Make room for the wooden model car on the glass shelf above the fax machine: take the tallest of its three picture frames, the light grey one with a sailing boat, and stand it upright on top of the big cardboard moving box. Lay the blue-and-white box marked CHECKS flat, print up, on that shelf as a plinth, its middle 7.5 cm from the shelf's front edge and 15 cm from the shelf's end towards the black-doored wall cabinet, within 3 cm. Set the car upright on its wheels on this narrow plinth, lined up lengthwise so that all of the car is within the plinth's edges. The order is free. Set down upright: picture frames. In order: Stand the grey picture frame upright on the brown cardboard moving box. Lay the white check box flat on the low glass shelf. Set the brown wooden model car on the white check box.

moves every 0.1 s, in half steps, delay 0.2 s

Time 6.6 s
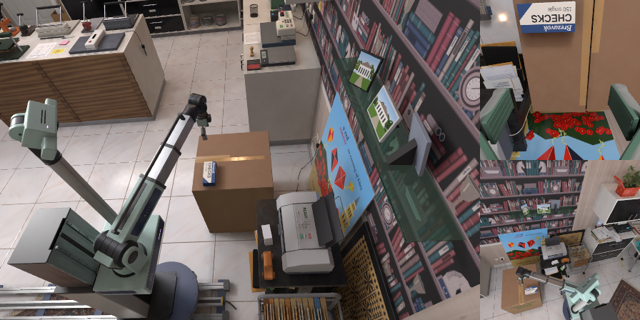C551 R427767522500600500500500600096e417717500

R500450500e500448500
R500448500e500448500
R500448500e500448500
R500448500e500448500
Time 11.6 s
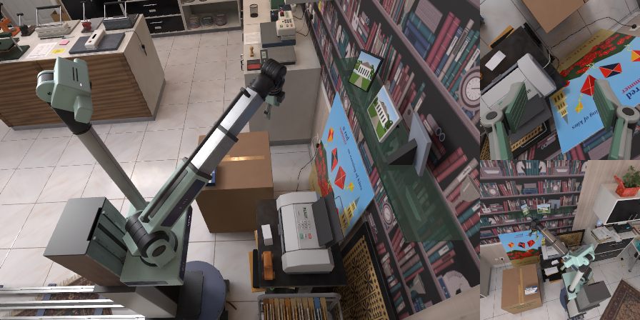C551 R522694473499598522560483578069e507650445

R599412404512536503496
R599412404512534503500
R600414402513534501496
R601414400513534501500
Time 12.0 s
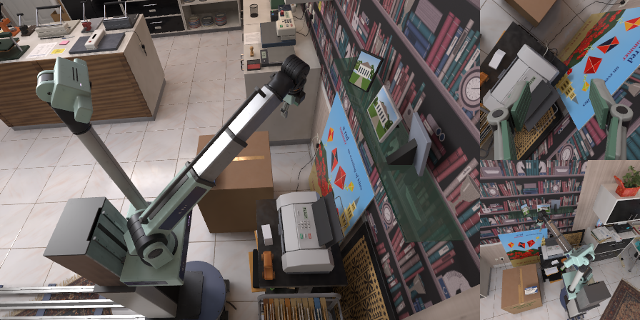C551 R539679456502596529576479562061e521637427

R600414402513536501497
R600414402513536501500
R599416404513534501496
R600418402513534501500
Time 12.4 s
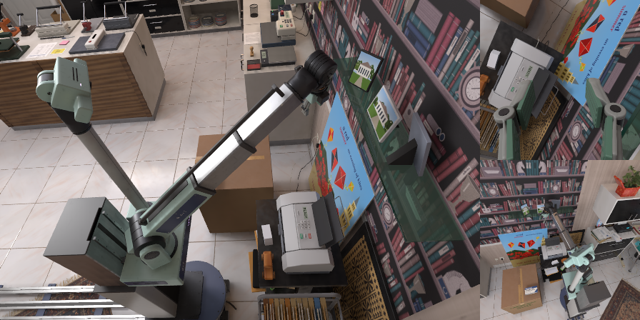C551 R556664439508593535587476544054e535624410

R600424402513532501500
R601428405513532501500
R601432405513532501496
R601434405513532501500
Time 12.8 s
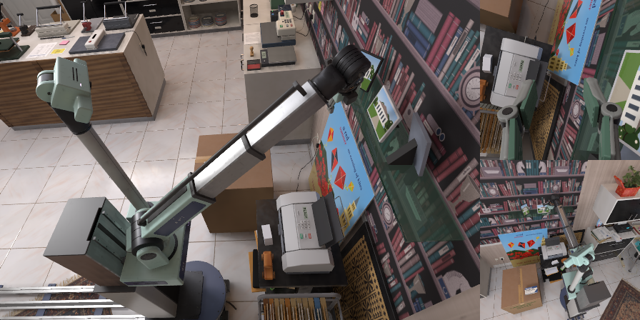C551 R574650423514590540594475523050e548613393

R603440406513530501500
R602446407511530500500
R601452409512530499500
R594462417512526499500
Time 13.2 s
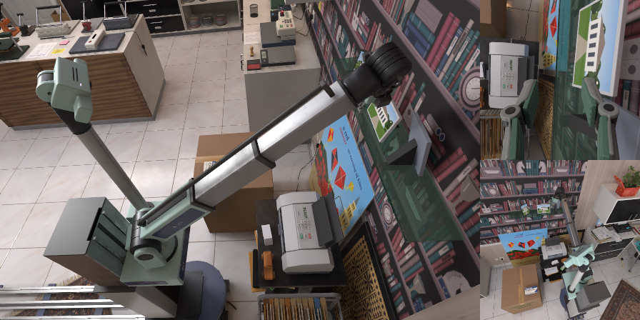C551 R591639406521587544597475504046e561604377

R583472425509524500500
R564482443506518501500
R546488461504512500500
R525494478
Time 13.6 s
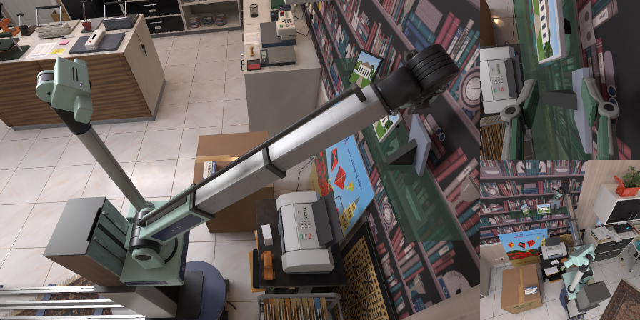C551 R607633392528585545596475487046e572599364

hold
R503500497
hold
hold
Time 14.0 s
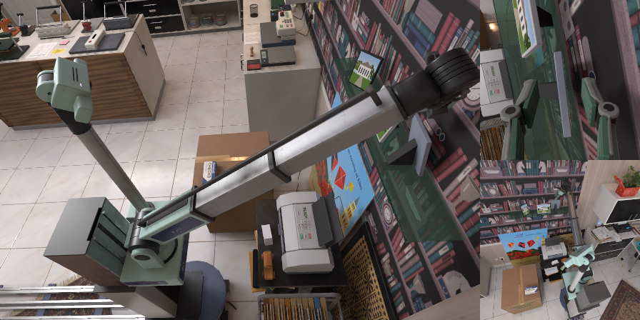C551 R612632388530584545595475483046e574599362

hold
R504516500500492500500
R509534500500484500500
R516554498500484500500
R519564497
R518566499500494500500
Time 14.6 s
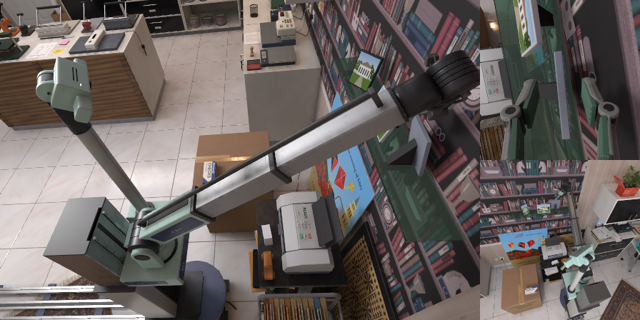C551 R613635388528584547596475488046e577603361

R516566498
R515560500
R512548499
R507530499
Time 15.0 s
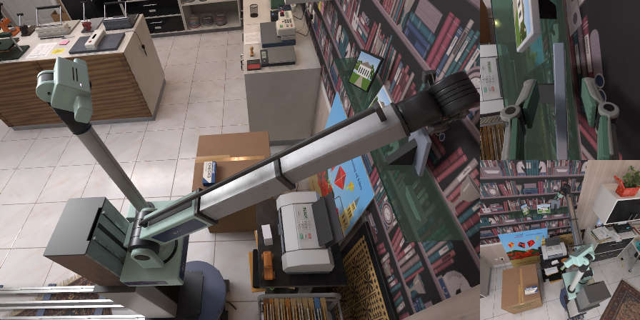C551 R616646388526584548597475492046e580613360

hold
hold
R500500500500500500460
R500500500500500500460
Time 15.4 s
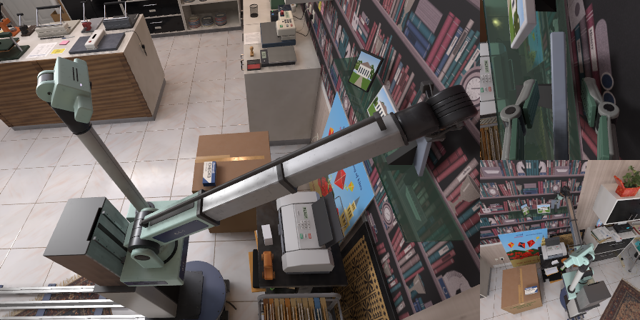C551 R617651388526584548597475492046e581617360

R500500500500500500460
R499500502500500500460
R499500502500500500474
hold
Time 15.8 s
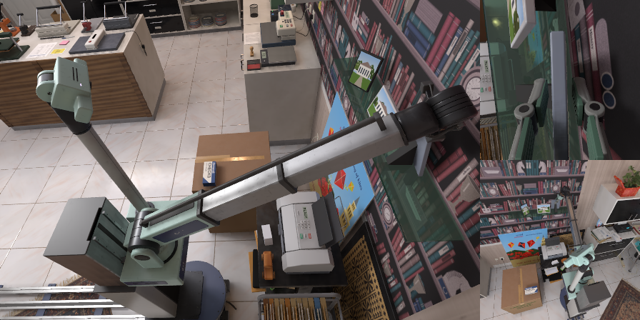C551 R617651388526584548596475492011e581617360

R500500500
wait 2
R500488500
R497474501
R493456501
R487448501
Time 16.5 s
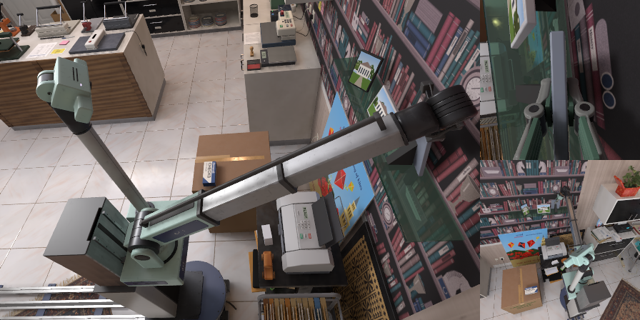C551 R617650388526584548597475492011e581616360

R485452500
R485464500
hold
R494490499
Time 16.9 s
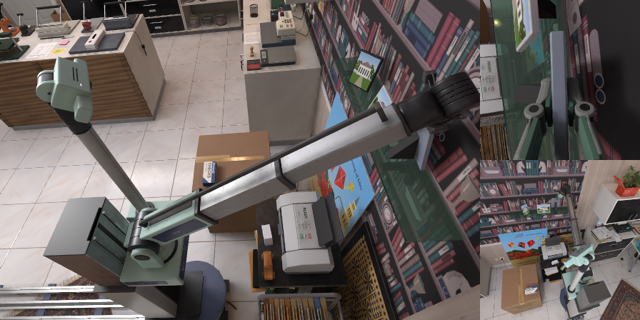C551 R615642388526584548597475492011e579609360

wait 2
R498498499
hold
R498498499
R496498498
hold
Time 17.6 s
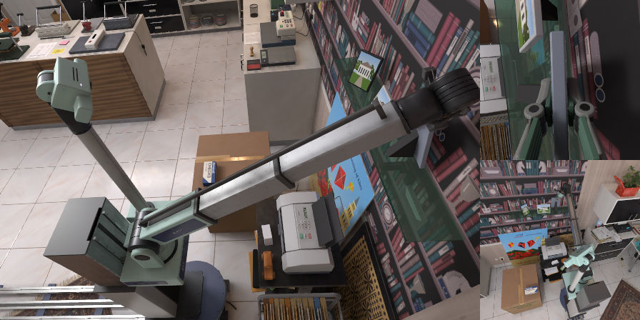C551 R614641388526584548597475492011e578608360

hold
hold
hold
R482498501
R460496502
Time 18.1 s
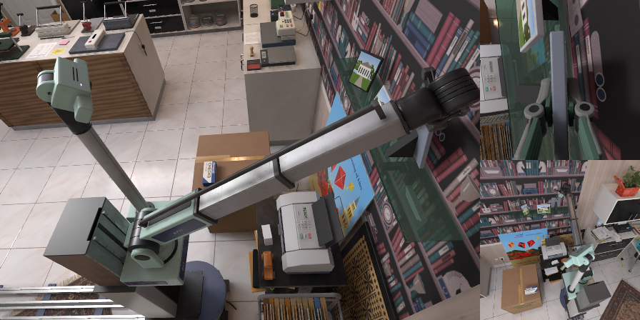C551 R613641388526584548597475492011e578607360

R428498505
R401502511500496500500
R379516525500488500500
R367530539500482500500
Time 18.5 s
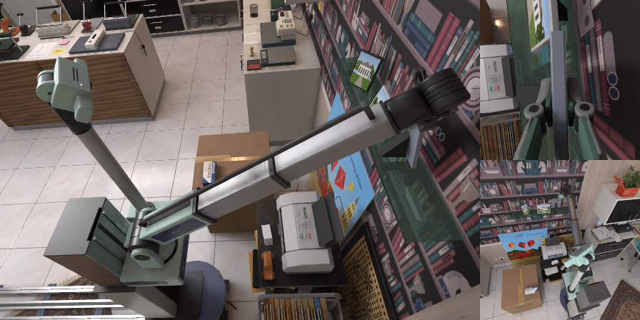C551 R604641389526584548597475492011e569608361

R368552557500474500500
R377570570500468500500
R392586581498460499500
R406594590498456499500
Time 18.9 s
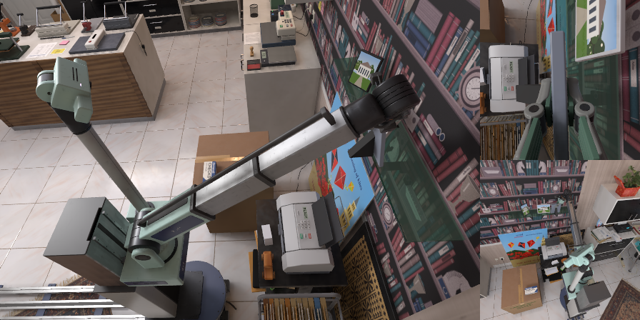C551 R581649397519584551597475505011e550616367

R420602598498454499500
R429606602500452500500
R434612604500452500500
R437612603500450500500
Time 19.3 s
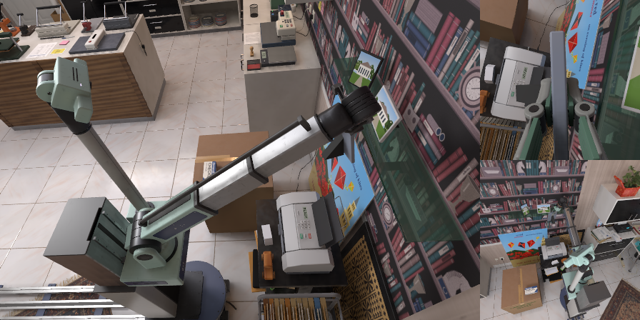C551 R566666414506584553592474531011e543632380

R435612602498450499500
R435612602499450497500
R434612600499450497500
R432612599501452498500
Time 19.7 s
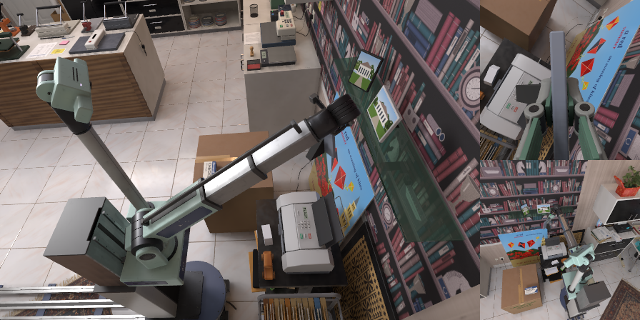C551 R555686432490585552578474557011e540650396

R429612596500452500500
R427612597500450500500
R426612594499450497500
R424612593501450498500
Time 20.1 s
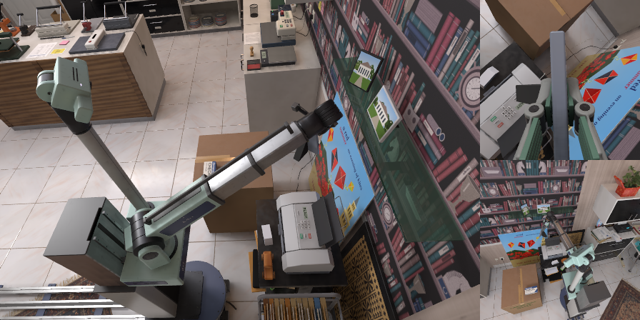C551 R543706449476585547558474577011e536668413

R421612590501450498500
R417612588501450498500
R416612585501450498500
R414610585501452498500
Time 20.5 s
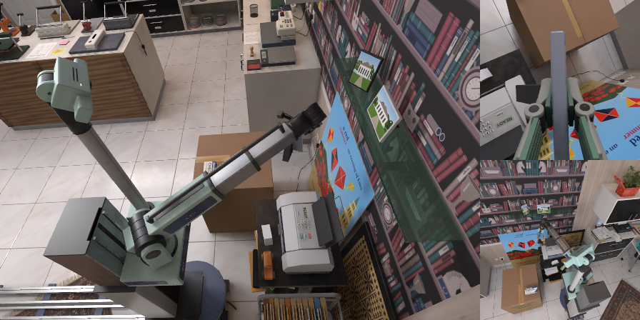C551 R530726465464585538532473591011e530685431

R413610582501452498500
R410610580501452498500
R409610578501450498500
R407610577501450498500
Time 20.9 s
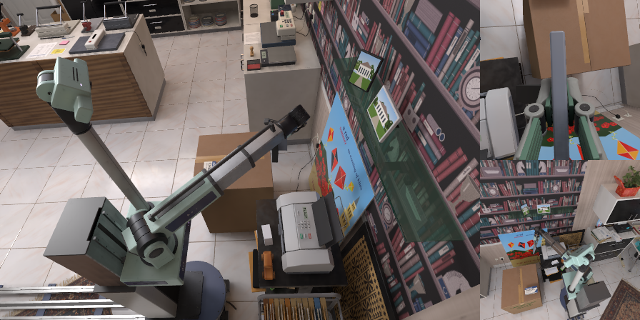C551 R515746479455585526504473596011e521702450

R405610576501450498500
R404610574501452498500
R404608574501452498500
R404608574501452498500
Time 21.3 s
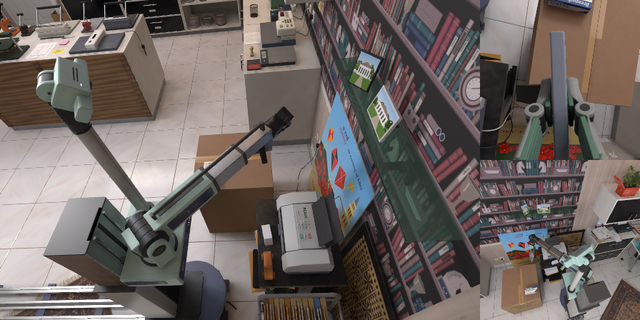C551 R499765492450586512476472593011e509719468

R405610572503450499500
R408612571502450501500
R412612566502452501500
R417614564501452498500
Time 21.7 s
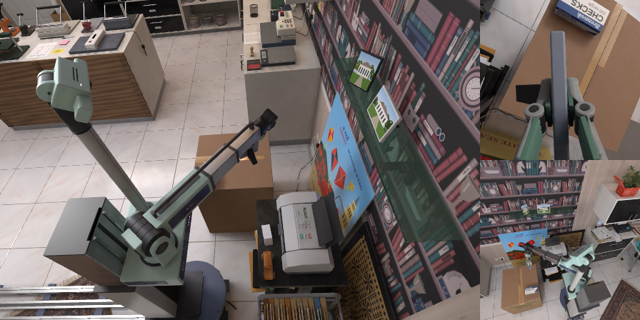C551 R482784505449586498449472582011e496735487

R424618558503452499500
R434620550503452499500
R451616537502458501500
R465604526502464501500
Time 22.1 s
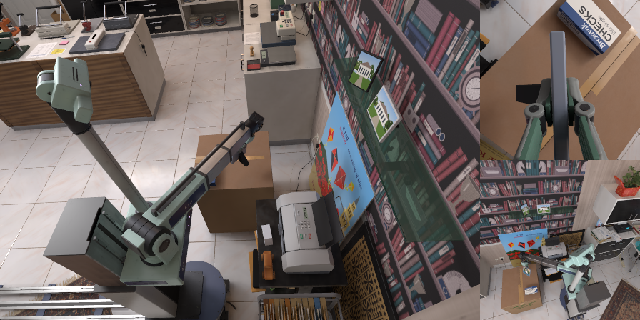C551 R469805515452586484428472563011e483753503

R480582515500472500500
R490558507501480498500
R497532501
R500514500
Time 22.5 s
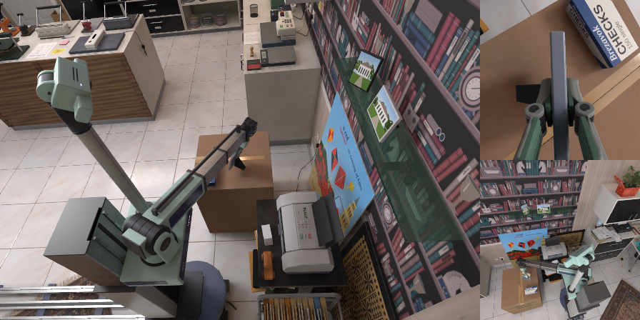C551 R464821519456586475418472549011e477767511

hold
hold
hold
hold
hold
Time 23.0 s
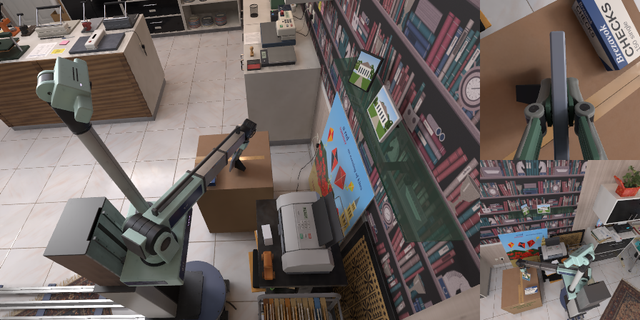C551 R464823519456586475417472547011e477769512

hold
hold
R502498501
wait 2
R499514497
R499530497
R499540497499498502500
R499538497
R499526497
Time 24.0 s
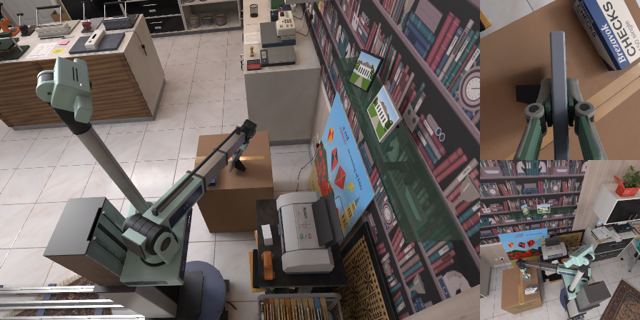C551 R464826519456586475417472547011e477772511

hold
hold
hold
R500506500501500498532
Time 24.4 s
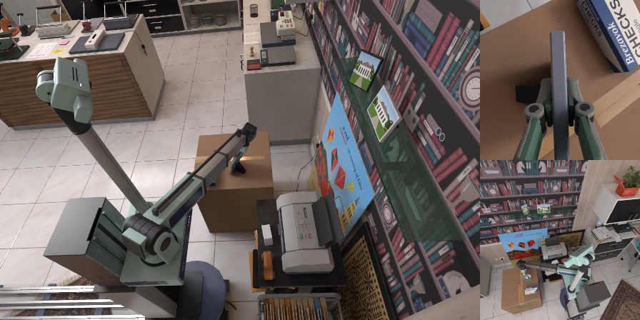C551 R464829518456586474416471547012e477775512

hold
hold
hold
hold
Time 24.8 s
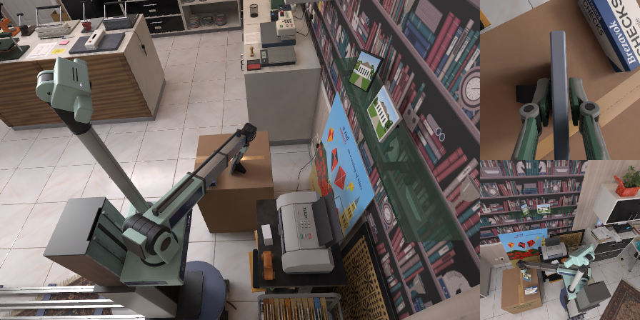C551 R464830518457586474416472547041e477775511

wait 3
R503482497
R508462492500500500506
R511432485
R506416481498498499520
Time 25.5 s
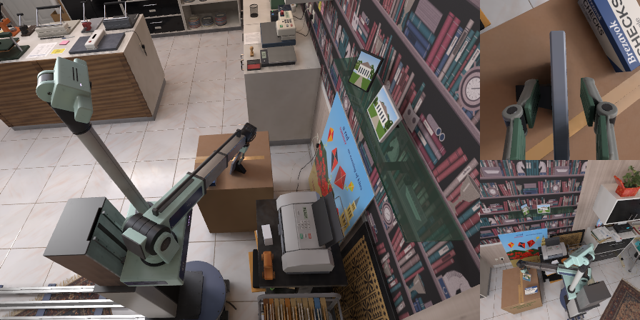C551 R464829518457586474416472547044e477773511

R470418484493490497500
R424436488487480494519
R381464498482470492500
R359488501479466488515
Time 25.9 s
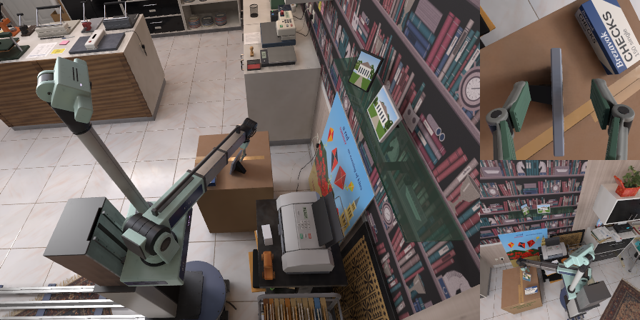C551 R463816515458586471415474545067e472761511

R354516503478464486500
R356542504478462486507
R367566505478462486500
R379582506480462485500
